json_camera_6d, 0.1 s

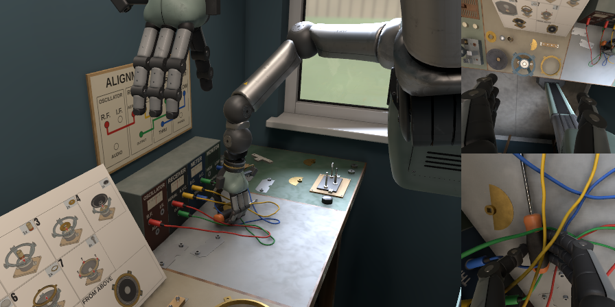R -11 172 1189, -12 90 41, 72 37 -58, 29, tips 0 -25 145, 23 19 147, 0 22 146, -23 23 147. L -64 -85 564, 0 93 37, 36 -34 87, 126, tips 0 76 145, 23 -74 147, 0 -74 147, -23 -74 147. Base. Camera 622, 0 -93 -37
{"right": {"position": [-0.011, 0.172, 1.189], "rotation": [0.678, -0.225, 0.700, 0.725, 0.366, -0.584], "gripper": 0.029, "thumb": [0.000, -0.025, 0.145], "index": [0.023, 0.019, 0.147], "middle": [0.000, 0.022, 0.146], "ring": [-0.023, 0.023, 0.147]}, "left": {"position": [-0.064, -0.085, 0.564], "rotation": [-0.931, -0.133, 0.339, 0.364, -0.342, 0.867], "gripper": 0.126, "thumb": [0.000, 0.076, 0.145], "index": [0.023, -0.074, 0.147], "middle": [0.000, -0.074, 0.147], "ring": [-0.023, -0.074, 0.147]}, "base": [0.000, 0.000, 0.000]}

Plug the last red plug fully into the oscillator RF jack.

{"right": {"position": [-0.011, 0.171, 1.190], "rotation": [0.635, -0.239, 0.734, 0.751, 0.413, -0.515], "gripper": 0.015, "thumb": [0.000, -0.012, 0.140], "index": [0.023, 0.010, 0.145], "middle": [0.000, 0.017, 0.145], "ring": [-0.023, 0.015, 0.145]}, "left": {"position": [-0.064, -0.085, 0.564], "rotation": [-0.931, -0.132, 0.339, 0.364, -0.341, 0.867], "gripper": 0.126, "thumb": [0.000, 0.076, 0.145], "index": [0.023, -0.074, 0.147], "middle": [0.000, -0.074, 0.147], "ring": [-0.023, -0.074, 0.147]}, "base": [0.000, 0.000, 0.000]}
